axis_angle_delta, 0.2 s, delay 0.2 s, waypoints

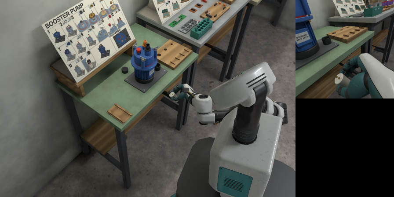R 387 -412 755, 71 8 -70, 21 -97 10, 24, tips 16 25 124, 24 64 125, 6 64 125, -10 43 56, -22 42 51. Base. Camera 96 511 1898, 27 -57 -77, -90 -43 0

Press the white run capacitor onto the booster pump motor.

position: -0.1 -1.2 3.5; rotation: 0.20 -0.73 -0.65 10.8; gripper: 1.1; thumb: 0.2 1.6 -0.4; index: -0.2 -1.0 -0.3; middle: 0.0 -0.5 -0.2; ring: 0.0 0.0 0.0; little: 0.1 -0.1 0.1
base: 0.0 0.0 0.0
